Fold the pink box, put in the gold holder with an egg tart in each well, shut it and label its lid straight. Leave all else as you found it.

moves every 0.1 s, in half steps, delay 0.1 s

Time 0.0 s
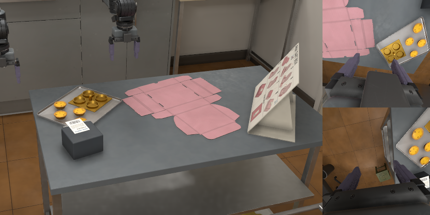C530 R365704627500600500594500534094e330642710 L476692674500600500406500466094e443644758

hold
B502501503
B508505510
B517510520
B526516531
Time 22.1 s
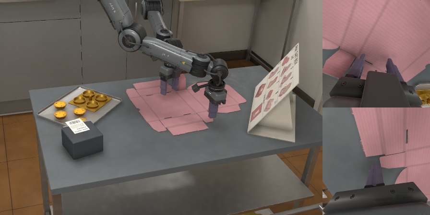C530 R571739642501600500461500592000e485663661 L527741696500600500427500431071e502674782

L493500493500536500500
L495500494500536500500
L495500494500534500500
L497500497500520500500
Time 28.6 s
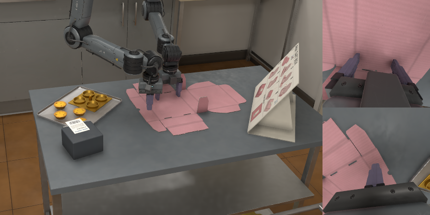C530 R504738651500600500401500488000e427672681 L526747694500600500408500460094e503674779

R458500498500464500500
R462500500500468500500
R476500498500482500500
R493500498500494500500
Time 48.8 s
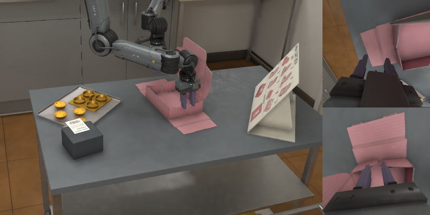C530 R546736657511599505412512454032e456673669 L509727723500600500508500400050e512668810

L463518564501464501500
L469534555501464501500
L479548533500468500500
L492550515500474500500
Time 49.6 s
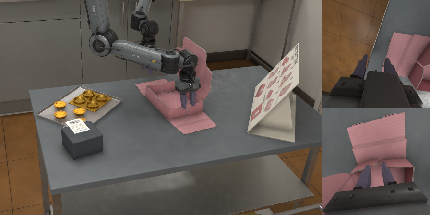C530 R546736657511599505412512454032e456673669 L501738739500600500547500412050e498663822

hold
hold
hold
L497500506
L495500507
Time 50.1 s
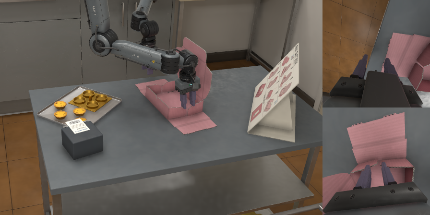C530 R546736657511599505412512454032e456673669 L501738738500600500547500412050e499664821

hold
hold
hold
L498520504
L495540507
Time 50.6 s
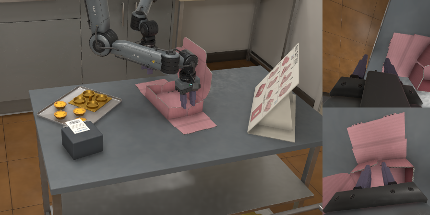C530 R546736657511599505412512454032e456673669 L500738739500600500547500412050e499664822

L493542507
L498534507
L500526506
L498518504
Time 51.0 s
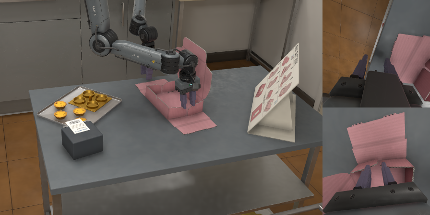C530 R546736657511599505412512454032e456673669 L500746740500600501547500412050e486663820

L500508497
L505504493
L508504488
L508504485
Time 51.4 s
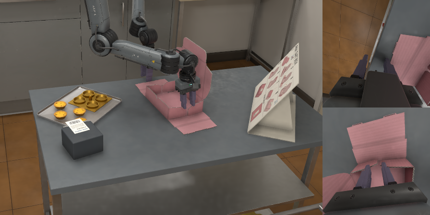C530 R546736657511599505412512454032e456673668 L500748740500600501547501412048e484663819

L505502490
L502500496
L503492494
L503482494
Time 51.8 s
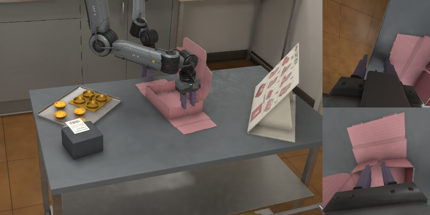C530 R546736657511599505412512454032e456673668 L501748738500600501547501412048e485663818

L505468490
L508460488
L511460482
L512464478
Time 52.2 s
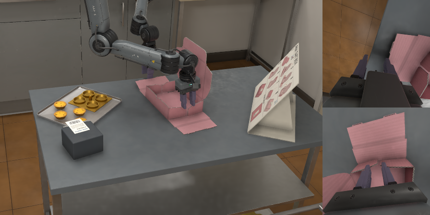C530 R546735657511599505412512454032e456673668 L501742737500600501547501412048e493665819

L512474478
L509484486
L494500511
L483516535
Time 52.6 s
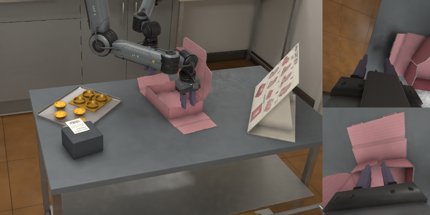C530 R546736657511599505412512454032e456673669 L503736734500600501547501412049e502666817

L483538535
L488554522
L493544510
L500524500
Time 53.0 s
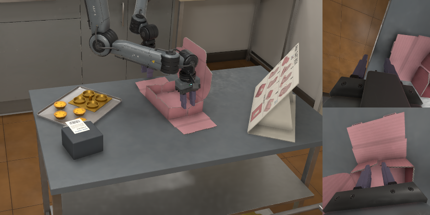C530 R546736657511599505412512454032e456673669 L500744739500600501547501412050e488663820

L507510493
L506500489
L505484490
L506468489
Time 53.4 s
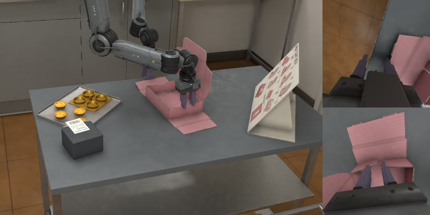C530 R546736657511599505412512454032e456673669 L501747738500600501547501412049e485663818

L508462485
L511462479
L512466475
L515474470
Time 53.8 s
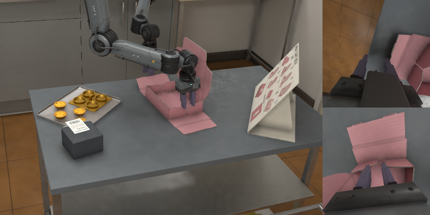C530 R546735657511599505412512454032e456673669 L503740735500600501547501412049e496666817

L518488464
L520500460
L520510463
L517516468
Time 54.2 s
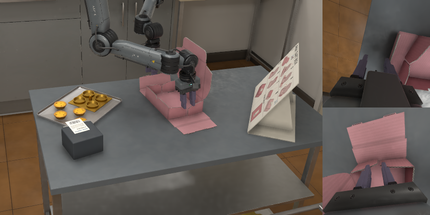C530 R546736657511599505412512454032e456673669 L506737728500600500547500412049e503669811

L508526485
L498534504
L489538518
L488536522
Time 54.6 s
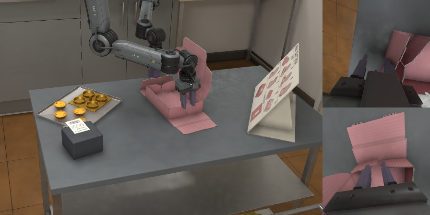C530 R546736657511599505412512454032e456673669 L508741724500600500547500412049e496670807

L492528512
L500518503
L505508493
L505502490
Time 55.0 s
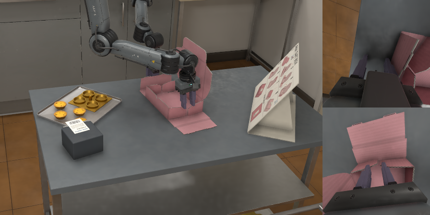C530 R546736657511599505412512454032e456673669 L507747726500600500547500412049e488669807

L503500492
L502500496
hold
hold
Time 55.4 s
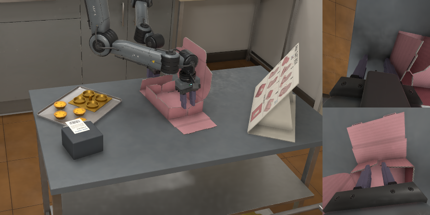C530 R546736657511599505412512454032e456673669 L508748725500600500547500412049e488669805

L500500497
L502498496
L503490494
L503480494
L505472490
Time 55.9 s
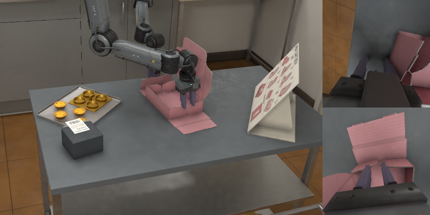C530 R546735657511599505412512454032e456673669 L508746724500600501547501412048e489669805

R494522508 L506468486496500498500
L511470479485500492500
L512474478474500486500
L501480499470500485500e435468557
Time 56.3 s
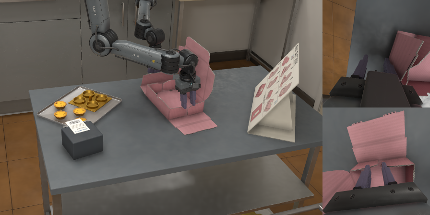C530 R547735657512599505412513454033e456673669 L509741722503600495547494412048e493669807

L491482519470500485500
L492476515474500486500
L499470496475500488500
L515470470474500486500
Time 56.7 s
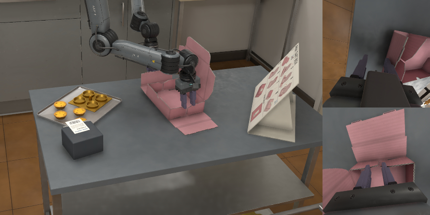C530 R546735657512599505412513454032e456673669 L509736724514596474545471415049e481662819

L523476454475500488500
L528484445485500492500
L529492440
L529504440
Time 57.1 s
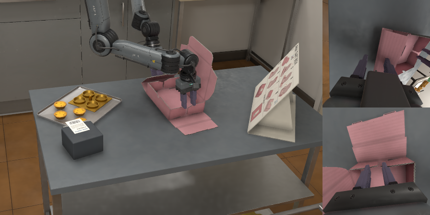C530 R547735657512599505412512454034e456673668 L514732714520590461542456421049e480661820

L528516447
L523520454
L520520463503500500500
L511522479514500506500e523520451
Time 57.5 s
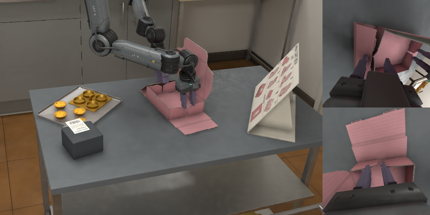C530 R546735657512599505412513454032e455673669 L520735702520590462542457420050e482667808

L503522492526500514500e535522446
L502524496530500518500e539522439
L500530497530500518500e541518438
L499532499532500517500e539514437
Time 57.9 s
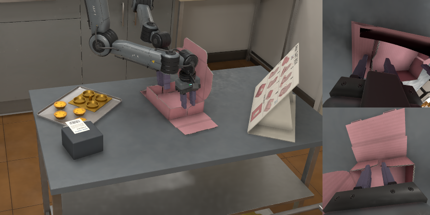C530 R546736657512599505412513454032e456673669 L521739700510597480546477414050e489671796

L496532504532500517460
L492530512526500514460
L488526519519500509460
L486516523515502508500
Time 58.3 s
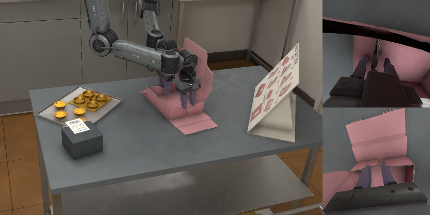C530 R546736657512599505412513454032e455673669 L521744700500600501547501412049e497674783

L486512523512500508460
L492510512506500503467
hold
hold
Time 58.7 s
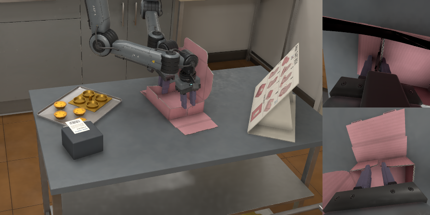C530 R547735657512599505412513454032e456673669 L520744702496600508547509412025e500674781

hold
L495514507494500497500
L497514503489500494500
L500512500488500492500
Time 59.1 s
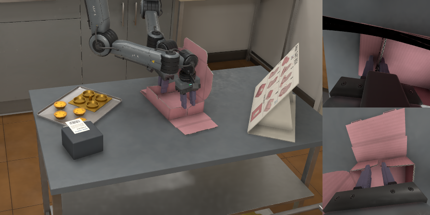C530 R546735657512599505412513454032e455673669 L519744703496600508547509412019e500674782

L500512500488500492500
L500512500489500494500
hold
hold
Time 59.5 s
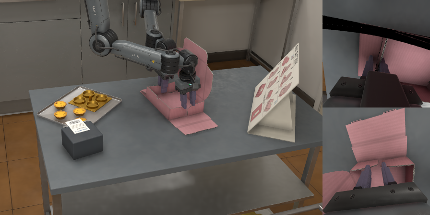C530 R546736657512599505412513454032e455673669 L519744703498600504547504412019e499674785

hold
hold
hold
hold
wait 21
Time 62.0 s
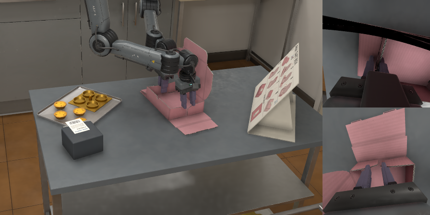C530 R546736657512599505412513454032e456673669 L519744703498600503547504412017e499674784

hold
hold
hold
hold
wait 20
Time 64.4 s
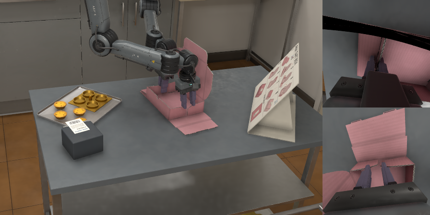C530 R546736657512599505412513454032e456673669 L520744703498600503547503412014e499674784

hold
hold
hold
hold
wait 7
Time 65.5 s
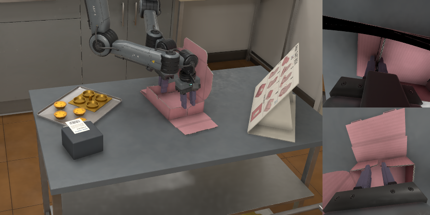C530 R547736657512599505412513454032e456673669 L520744702499600503547503412011e498674784

hold
R493524507 L494502511499500499533
L492490512
R493526507 L492466512
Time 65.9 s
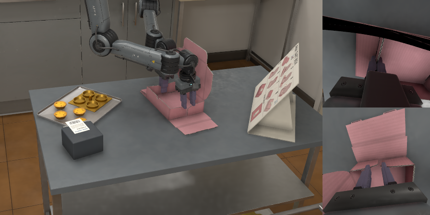C530 R547736657512599505412513454032e456673669 L520744702500600500547500412007e498674785

L492446512500500500540
L489434518500500500533
L483436529
L469462555
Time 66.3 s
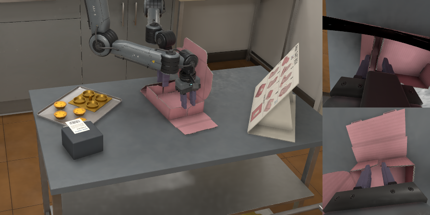C530 R547736657512599505412513454032e456673669 L519733704500600500547500412046e506673790

L459488576
L454500583
L459502576
L465502562
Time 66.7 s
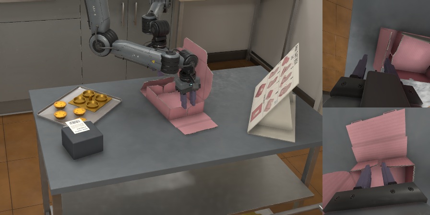C530 R547736657512599505412513454032e456673669 L511728718500600500547500412050e512670804

L473502547500498500500
L483500529
L494500511
hold
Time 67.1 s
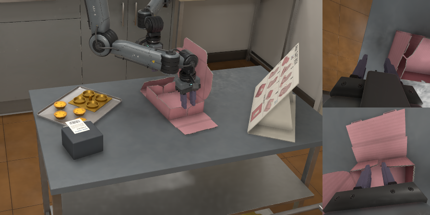C530 R547736657512599505412513454032e456673668 L506728728500600500548500412050e514667813

hold
hold
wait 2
L499502501
hold
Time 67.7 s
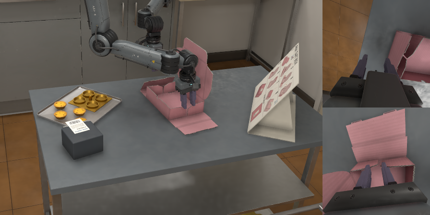C530 R547736657512599505412513454032e456673669 L506728728500600500548500412050e514667813

hold
hold
L512500478501500501540
L525500450501500501540
L531500431500500500540
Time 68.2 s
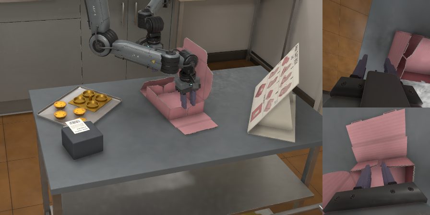C530 R547736657512599505412513454032e456673668 L507728726500600500548500412050e513668811

L534504425500500500540
L531518431500500500528
L525536444
L514556471
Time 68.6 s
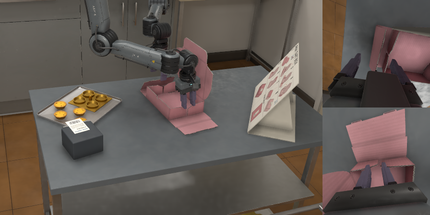C530 R547736657512599505412513454032e456673669 L515730709500600500548500412094e509672796

L503568494
L497564506
L497548506
L497532503
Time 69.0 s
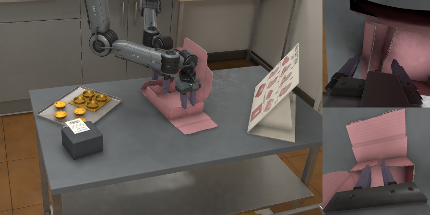C530 R547736657512599505412513454032e456673669 L517743706500600501548501412094e498673789

L498522504500500500479
L497516503
L498516504
L499516501
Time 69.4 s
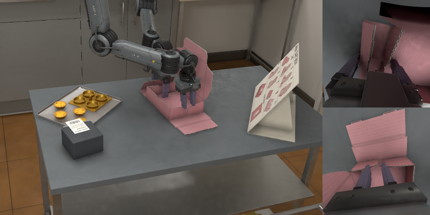C530 R547736657512599505412513454032e456673668 L517747705500600499548499412092e494673788

L500514500
L500514500506500503500
hold
L503516494
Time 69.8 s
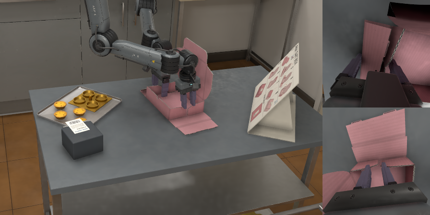C530 R547736657512599505412513454032e456673668 L516747706500600499548499412081e494673788

L503514494506500503500
L503512494511500506500
L503508494517500509500
L505504493519500512500
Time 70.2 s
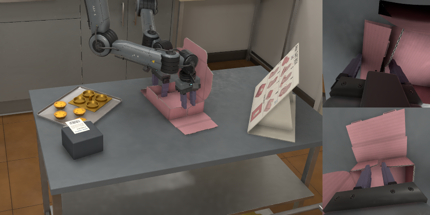C530 R547736657512599505412513454032e456673668 L516747706499600502548503412081e495673787

L505502493523500514500
L505500493526500514500
L505498490526500514500
L505498490523500514500
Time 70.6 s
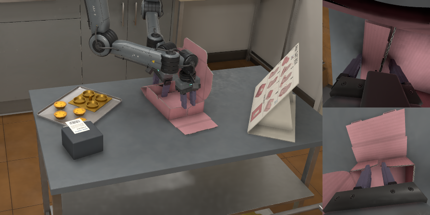C530 R547736657512599505412513454032e455673668 L517745705490598519547521414080e502674778

L506500489522500512504
L506500489519500512500
L506500489517500509500
L505502490514500509500
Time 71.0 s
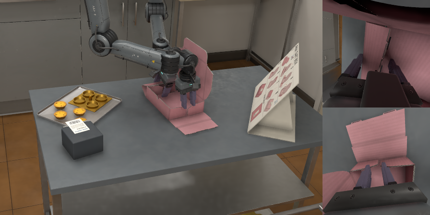C530 R547736657512599505412513454032e455673668 L517742704480591536543541420076e507673767

L505504490511500506500
R491526505503498503500 L505506493506500503500
L505508493500500500510
L503508494
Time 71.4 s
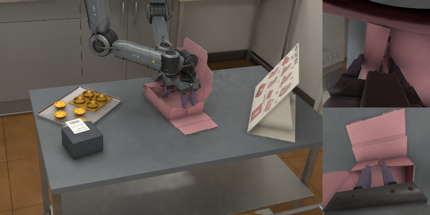C530 R547736657512599505412513454032e456673668 L518741703475585546541552425073e509671760

L506508492496500498495
hold
hold
hold
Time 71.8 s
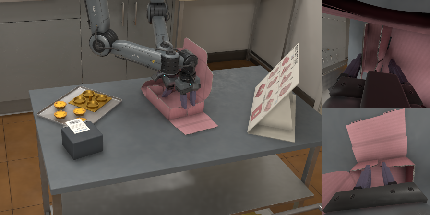C530 R547736657512599505412513454032e456673668 L517741704474585546540553425078e509671760

hold
hold
hold
L500494503493500495524
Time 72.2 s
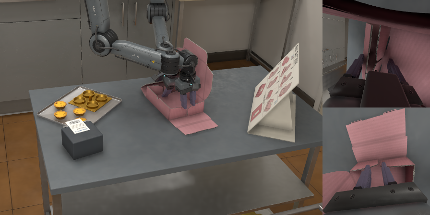C530 R547736657512599505412513454032e456673669 L518742703475585545540552425070e509671760

L497486508488500492500
L492490515481500488500
L488502519472500485500
L488510516468500483500
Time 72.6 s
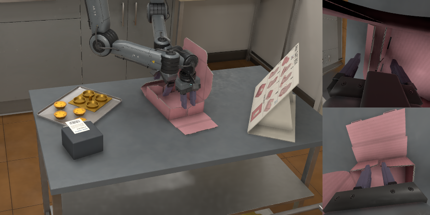C530 R547736657512599506412513453032e456673669 L517739705481592535544540419094e508673767

L492514512468500483500
L495516507468500483500
L497518503468500483500
L497518500471500483500
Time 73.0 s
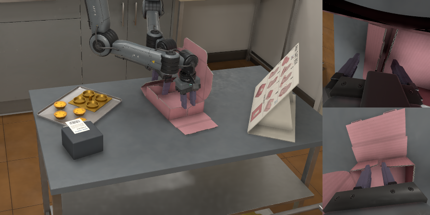C530 R547736657512599506412513453032e456673669 L516742707493599511547513413094e502674783

L499514501475500485500
L500508503483500491500
hold
L497502500
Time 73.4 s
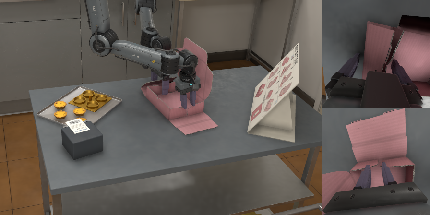C530 R547736657512599506413513453032e456673669 L516745707502600495548495412094e493673792

hold
hold
hold
L503500492497500497500
L508496482492500494500
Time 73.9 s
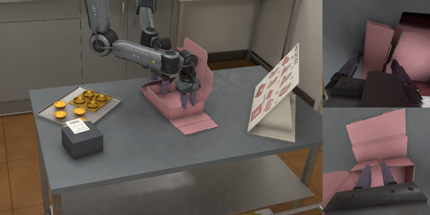C530 R547736657512599506413513453032e456673669 L516745706502600495548495412094e493673792

L506482483483498491500
L505470490478500488500
L506466489474500486500
L508464485472500485500
